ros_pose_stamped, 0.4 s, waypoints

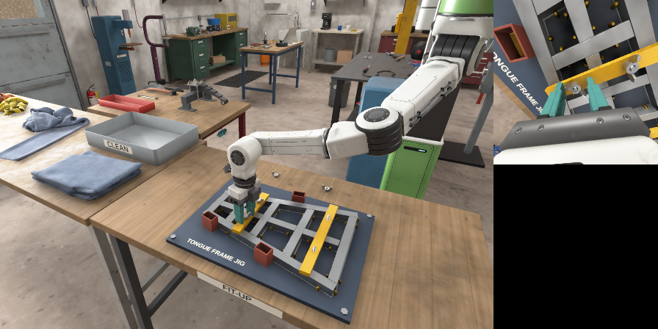R 747 -448 66, 0 0 -100, -98 21 0, 42. Base. Camera 1355 -92 658, -75 -43 -50, -49 87 -1
pose: {position: {x: 0.7474, y: -0.4476, z: 0.0657}, orientation: {x: 0.629, y: -0.777, z: 0.001, w: 0.001}}
gripper: {position: 0.0420}
base: {forward: 0.0000, left: 0.0000, turn_left: 0.000}

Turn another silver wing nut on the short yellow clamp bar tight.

pose: {position: {x: 0.7480, y: -0.4478, z: 0.0654}, orientation: {x: 0.629, y: -0.777, z: 0.001, w: 0.000}}
gripper: {position: 0.0029}
base: {forward: 0.0000, left: -0.0001, turn_left: -0.001}
